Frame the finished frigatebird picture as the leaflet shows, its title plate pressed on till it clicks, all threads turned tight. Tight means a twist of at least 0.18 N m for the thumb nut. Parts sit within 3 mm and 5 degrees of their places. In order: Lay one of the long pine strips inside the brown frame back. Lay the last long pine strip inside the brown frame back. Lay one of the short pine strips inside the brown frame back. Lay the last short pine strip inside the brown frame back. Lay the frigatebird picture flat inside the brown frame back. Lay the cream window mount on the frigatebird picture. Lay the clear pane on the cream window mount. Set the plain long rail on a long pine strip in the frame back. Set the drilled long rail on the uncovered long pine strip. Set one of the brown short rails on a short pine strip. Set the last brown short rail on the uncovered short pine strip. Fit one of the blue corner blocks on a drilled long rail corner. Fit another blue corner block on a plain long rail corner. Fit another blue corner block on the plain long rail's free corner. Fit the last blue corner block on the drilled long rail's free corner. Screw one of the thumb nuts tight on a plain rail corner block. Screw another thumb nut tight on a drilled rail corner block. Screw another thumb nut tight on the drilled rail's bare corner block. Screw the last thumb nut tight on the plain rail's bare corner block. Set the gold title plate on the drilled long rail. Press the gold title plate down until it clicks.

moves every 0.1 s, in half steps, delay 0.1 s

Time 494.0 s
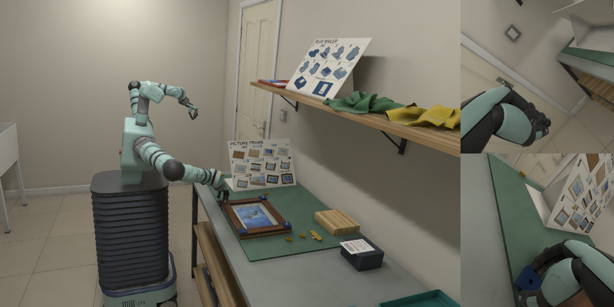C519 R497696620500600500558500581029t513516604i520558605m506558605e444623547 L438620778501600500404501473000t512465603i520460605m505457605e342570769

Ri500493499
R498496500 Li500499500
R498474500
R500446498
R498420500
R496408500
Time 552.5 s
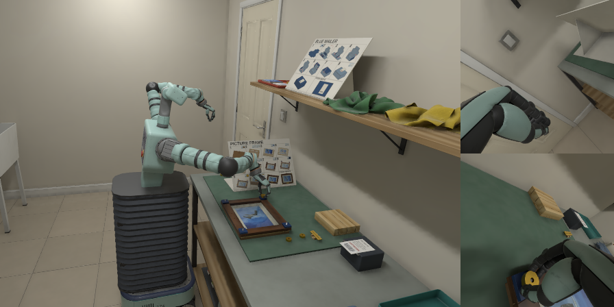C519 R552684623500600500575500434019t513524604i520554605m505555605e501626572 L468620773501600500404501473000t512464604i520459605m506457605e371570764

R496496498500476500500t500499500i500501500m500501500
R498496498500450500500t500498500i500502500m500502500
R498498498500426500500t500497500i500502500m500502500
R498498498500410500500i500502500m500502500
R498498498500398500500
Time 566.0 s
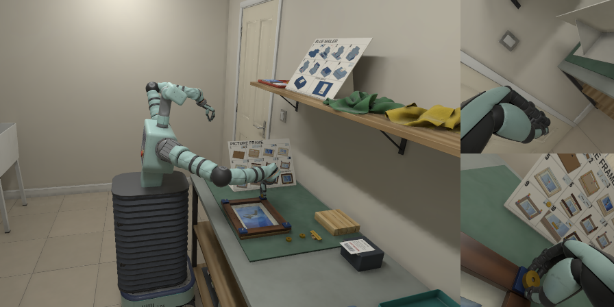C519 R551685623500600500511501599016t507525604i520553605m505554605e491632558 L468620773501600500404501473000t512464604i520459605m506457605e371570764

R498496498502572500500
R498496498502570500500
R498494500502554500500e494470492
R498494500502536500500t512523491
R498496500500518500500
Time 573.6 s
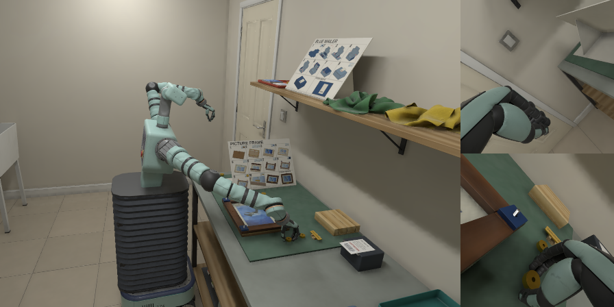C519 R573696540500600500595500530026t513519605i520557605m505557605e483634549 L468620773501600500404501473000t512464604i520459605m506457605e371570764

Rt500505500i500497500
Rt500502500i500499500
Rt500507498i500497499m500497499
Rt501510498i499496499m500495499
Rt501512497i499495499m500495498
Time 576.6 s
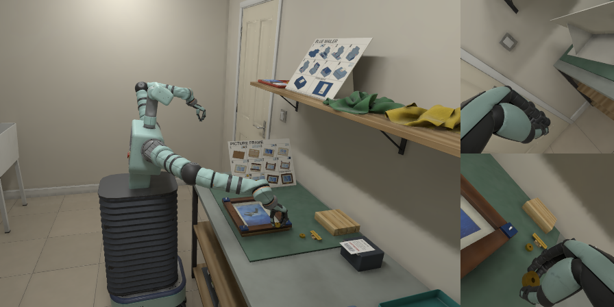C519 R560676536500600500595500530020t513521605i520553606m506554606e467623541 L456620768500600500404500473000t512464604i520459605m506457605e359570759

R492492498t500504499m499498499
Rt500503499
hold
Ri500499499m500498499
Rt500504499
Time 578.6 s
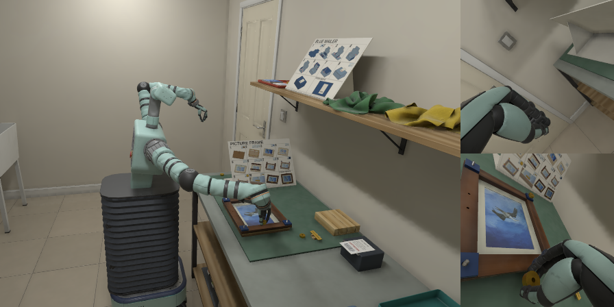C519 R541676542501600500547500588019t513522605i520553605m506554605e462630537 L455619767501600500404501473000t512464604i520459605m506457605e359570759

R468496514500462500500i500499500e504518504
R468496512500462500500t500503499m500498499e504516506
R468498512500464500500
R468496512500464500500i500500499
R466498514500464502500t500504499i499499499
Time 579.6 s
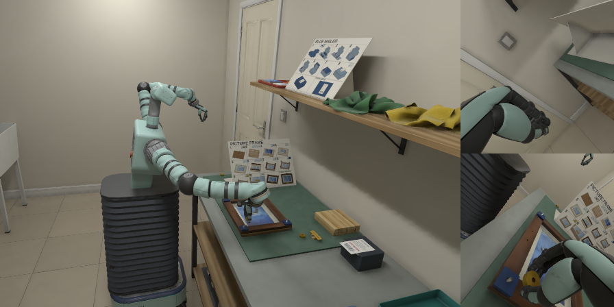C519 R525676548500600500479500598018t513522604i520553605m505554605e461633537 L455620767501600500404501473000t512464604i520459605m506457605e359570759

R482496506500478500500t500507498
R488496504500488500500
hold
hold
hold
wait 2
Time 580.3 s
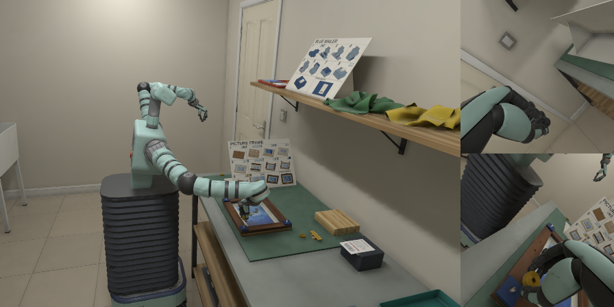C519 R523676549500600500469500595019t513522604i520553605m505554605e461633537 L455620767501600500404501473000t512464604i520459605m506457605e359570759

hold
R496496500
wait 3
R496510494
R496524490500500498500
R496522492
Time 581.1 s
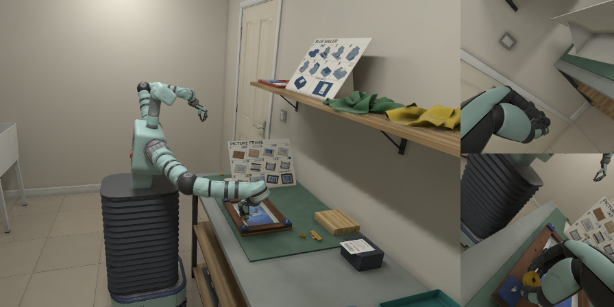C519 R522678548500600500469500595019t513522604i520553605m505554605e461634537 L455620767501600500404501473000t512464604i520459605m506457605e359570759

R496514496
R498508498
R498504500
R498500504
R498498504
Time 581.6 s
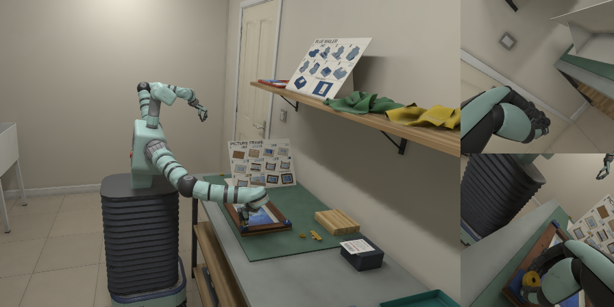C519 R522682547501600500469500595019t513522604i520553605m505554605e461636537 L455619767501600500404501473000t512464604i520459605m506457605e359570759

R496498502
hold
R496496498
hold
R500498498
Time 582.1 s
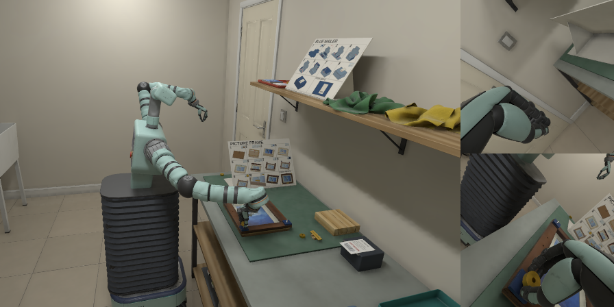C519 R522683547501600500469500595019t513522604i520552605m505554605e461636537 L455620767501600500404501473000t512464604i520459605m506457605e359570759

R502498500
R498498502
R496500502
hold
hold
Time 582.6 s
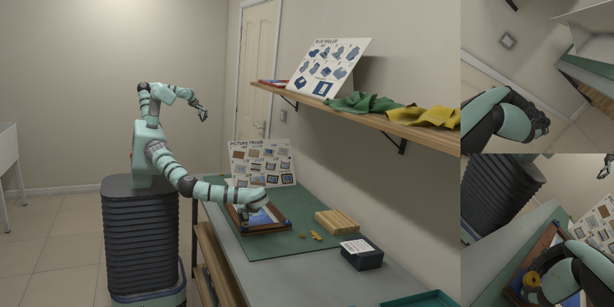C519 R522683547501600500469500595018t513522604i520553605m505554605e461637537 L455619767501600500404501473000t512464604i520459605m506457605e359570759

hold
R498500502
R500502502
R500500500500500502500
hold
Rt499509499i499496500m500494498
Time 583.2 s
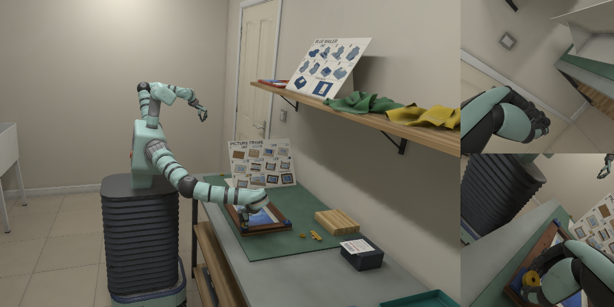C519 R522684547500600500469500595019t513522604i520553605m505554605e462637538 L455619767501600500404501473000t512464604i520459605m506457605e359570759

Rt499510498i499496499m500493497
Ri499495499
R498498500500508498500t499508498i499496499m500494498
R498496500500520498500t499506499i499497500m500496499
R498496500500542500500t499504499i499498500m500497499
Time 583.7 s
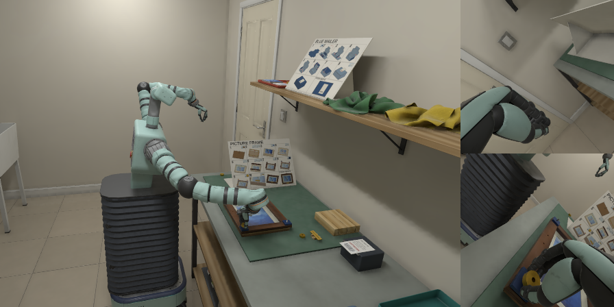C519 R522684547501600500476500597018t513522605i520553605m505554605e460637537 L455620767501600500404501473000t512464604i520459605m506457605e359570759

R500498502500564500500t499503499i499499499
R498498500500584500500t500503499m500497499e427492459
R498498500500598500500m500498499
R498496498500606500500e417472463
R498496498500606498500t501506499i500498500m500496499
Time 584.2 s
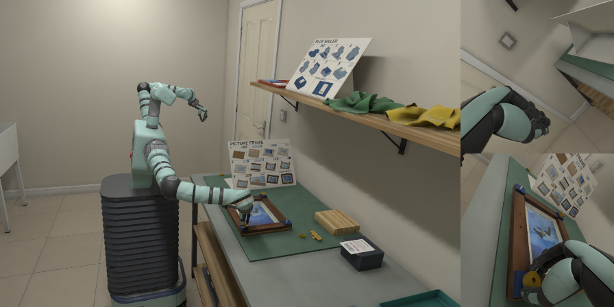C519 R523684547499600499553501585020t512521604i520553605m505554605e441632526 L455619767501600500404501473000t512464604i520459605m506457605e359570759

R498498496500606498500t501510498i500496499m500494498
R498496496500604498500i499495499m500493498
R496498500500596498500t500507499i499494499m500494498
R496500506502586498500t500505499i499496499e508444510
R496500506502588500500t500504499m500495498e508490504
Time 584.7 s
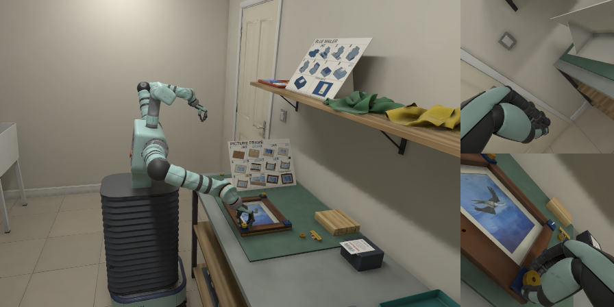C519 R523684547499600500600501509018t511523605i520553605m506555605e434612525 L455620767501600500404501473000t512464604i520459605m506457605e359570759

R498498502500598500500t502503500i500499500m500496499
R498496500498604498500
R498494500498606498500t503502500m499496499
R498494500498604500500i499500500
R496494500498596500500
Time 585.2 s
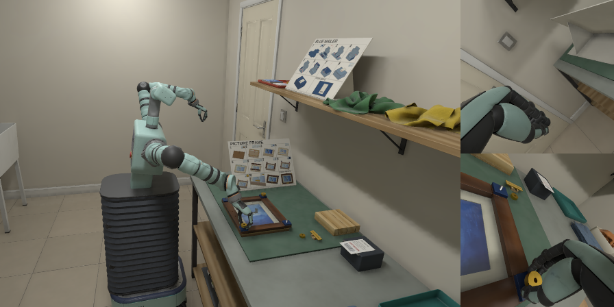C519 R523684547500600501566501425020t513523605i520553605m505556606e452597538 L455619767501600500404501473000t512464604i520459605m506457605e359570759

R496496500498576500500t501501500m500496499
R496496500498548500500i500499500
Rm500498500
R496496500498498500500t500501500i500499500m500499500
R496496500498474500500t500499500i500501500m499500500e480514472
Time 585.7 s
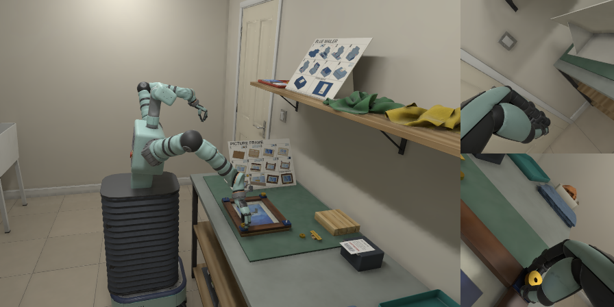C519 R523684547501600500535500406020t513523605i520554606m505558606e461591549 L455619767501600500404501473000t512464604i520459605m506457605e359570759

R496496500500448500500t500498500i500502500m500501500
R496496498500426500500t500497500i500503500m500502500
R496496498500408500500t500496500i500503500m500503500
R498498498500398500500i500504500m500502499e399604415
R498498498500394500500t500499500m500500499
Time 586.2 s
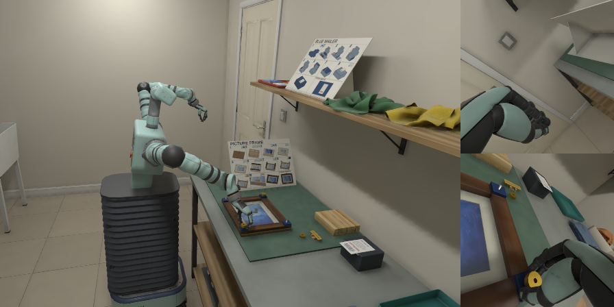C519 R523684547500600500588501453027t513519605i520558606m505560606e441608528 L455619767501600500404501473000t512464604i520459605m506457605e359570759

R496498496500398500500
R498496498500406500500
R500494496500412498500e486542492
R500494496500406498500e494582494 Le500500500
R498498500500398500500
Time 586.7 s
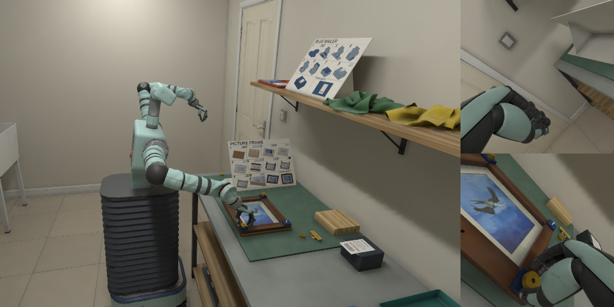C519 R522684546499600499592501540028t513519605i520560606m505560606e432624524 L455620768501600500404501473000t512464604i520459605m506457605e359570759

R498498504502394500500
R498496502502392500500
R500494502500392500500
R500494502500396500500
R498494502498404500500
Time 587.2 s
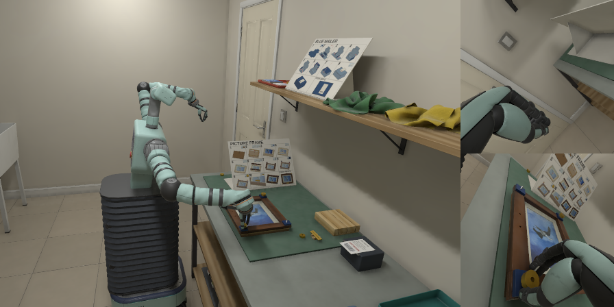C519 R523684547500600501515499599029t513519605i520560606m505560606e450638531 L455620767501600500404501473000t512464604i520459605m506457605e359570759

R496494500498416500500t499503500i500495500m500496500
R496494498498444500500t500506499i500497499m500498499
R496494498496472500500t500510498i500495499m500496499
R496494498496496500500t501511497i500496498m500496498
R496494500498518500500m500497499
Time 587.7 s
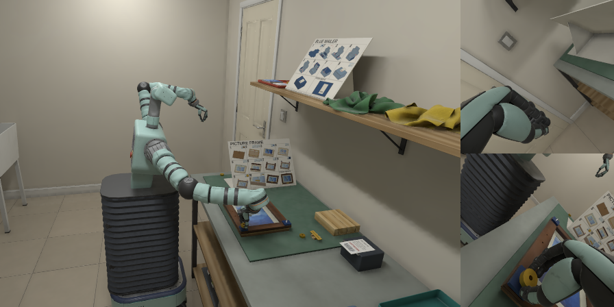C519 R523684547501600500472500596020t513523604i520555605m505556604e461639538 L455619767501600500404501473000t512464604i520459605m506457605e359570759

R496496500500544500500t501510497i500496499m500497499
R496494502500568500500t501509498m500499500
R494494502500588500500
R496494502500600500500t503508498
R496494502500606500500t505509498
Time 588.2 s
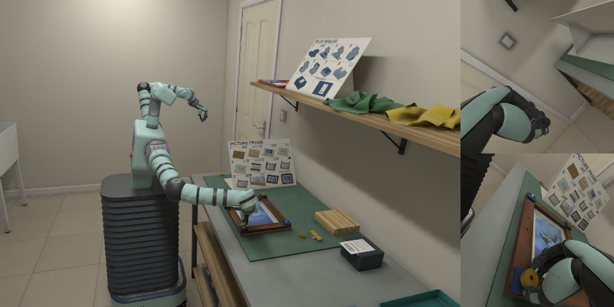C519 R523684546499600499537501593018t510524604i520554605m505553604e445635528 L455619767501600500404501473000t512464604i520459605m506457605e359570759

R496494502500606498500i499497499
R498494502500606498500
R498494502500606498500e470412494
R498494506500598498500t505509498i499495499m500499500
R498496510502588498500e508446508
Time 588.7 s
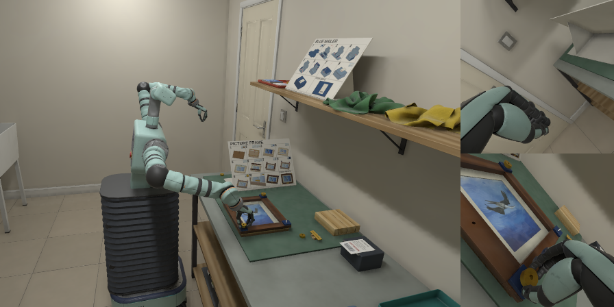C519 R522684546499600499598502522018t512524604i520555605m505553604e433616524 L455620767501600500404501473000t512464604i520459605m506457605e359570759

R500496510502592498500e514480506
R502494506500602498500
R502494504498606496500
R502494504498606498500
R502492502498600498500t505510498e607398598
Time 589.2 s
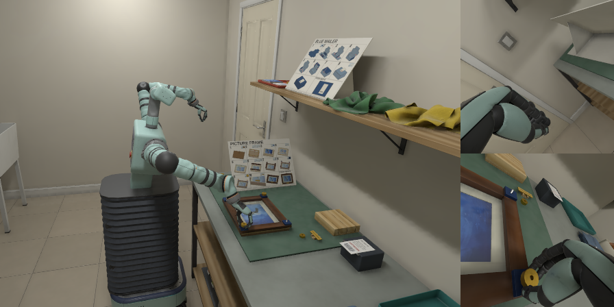C519 R522684547499600501576501435018t512524604i520555605m505553604e447602533 L455619767501600500404501473000t512464604i520459605m506457605e359570759

R502492502498592498500
R500494502498570500500
R498494500498542500500t504507498i499496499
R498494500500520500500t504506499m500501500
Rt503504499i499497499
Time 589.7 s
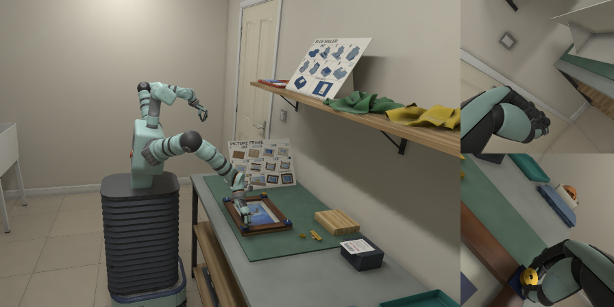C519 R522684547500600500531500405018t513524604i520556605m505553604e462591550 L455620767501600500404501473000t512464604i520459605m506457605e359570759

hold
Ri499496499
Rt502507498i499495499m500499500
Rt503509498i499494499
hold
Rt503510498m500498500
R498496498t502508498m500499500
Rt502506499i500495499
Rt502505499i500497499m500501500
Rt502504499m500502500
R498496500500498500500t501503499i500498499m500501500
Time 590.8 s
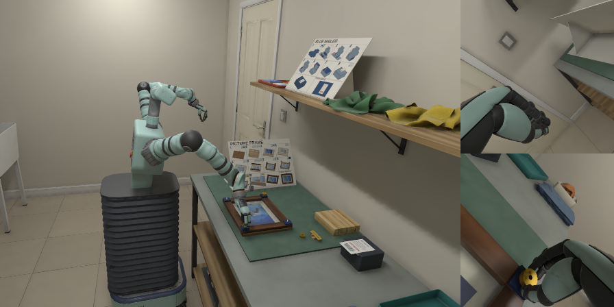C519 R523684547500600500531500405019t513523605i520555605m505554604e462591550 L455620767501600500404501473000t512464604i520459605m506457605e359570759

R498496500500492500500t500501500i500499500m500499500
R498496500500478500500t500499500i500501500m500499500
R498496500500454498500t500499500i500501500m500501500
R498496498500432498500t500498500i500502500m500503500
R498496500500412500500t500498500i500503500m500503500
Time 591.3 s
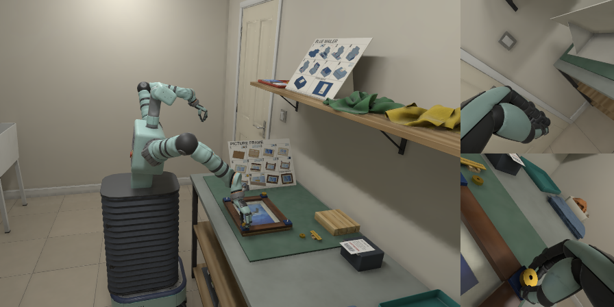C519 R523684547500600500560500420022t513521605i520558605m505555604e453595540 L455620768501600500404501473000t512464604i520459605m506457605e359570759

R496498500500400500500t500497500i499503500m500503500e395614404
R496498500500396500500t500498500
R496498498500396500500
R498498500502402500500
R500496498500406498500i500499500e482538492
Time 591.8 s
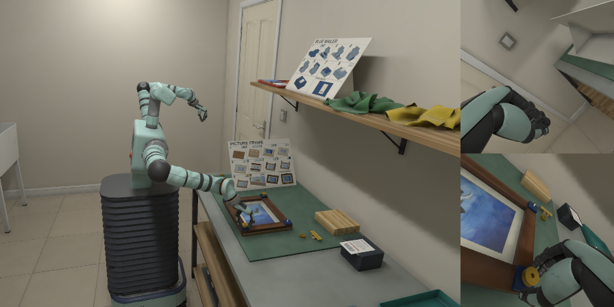C519 R522684547499600500600501502028t513519605i519562606m505558604e433616524 L455619767501600500404501473000t512464604i520459605m506457605e359570759

R500494498500404498500i501498500e490584492
R498496500500398500500m500499500
R496496504502392500500i500498500
R496496504500392498500
R496496504500394498500
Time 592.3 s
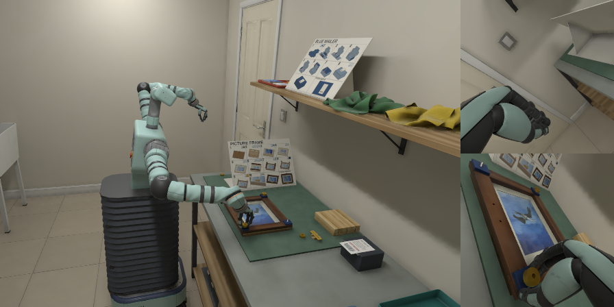C519 R523684546500600500556500583028t513519605i520561606m505559605e440635526 L455619767501600500404501473000t512464604i520459605m506457605e359570759

R496494504500396500500
R496492502498400500500
R496494500498410500500t500503499i500496499m501500500
R498494500498438500500t500504499i500497499m501500500
R498494500498466500500t500508498i500496499m500498499
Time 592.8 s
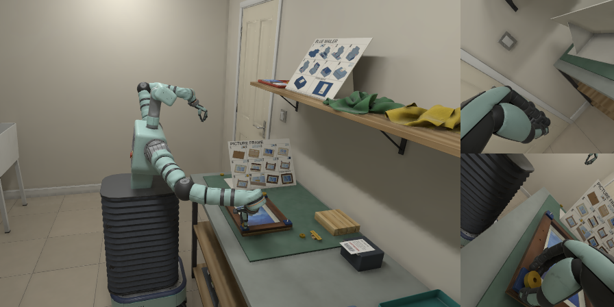C519 R523684547501600501476499597024t513521604i520557605m505558605e460639537 L455620767501600500404501473000t512464604i520459605m506457605e359570758

R496496500498492500500t500509498i500496499m500496499
R496496500498512500500
R496496500500538500500t500505499i500498500m500497500
R496496500500564500500t501505499
R496496500500584500500t501506499i500498500m500496499
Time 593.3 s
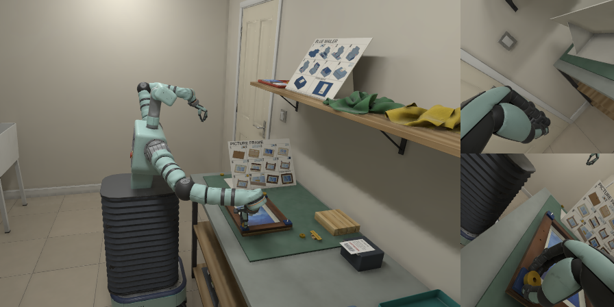C519 R523684547500600500498500600019t512525603i520555605m505558605e455639533 L455620767501600500404501473000t512464604i520459605m506457605e359570758

R498496500500598500500
R498496500500604500500t501506499i499496499m500494498
R498496498500606498500
R498498496500606498500
R498496496500606498500
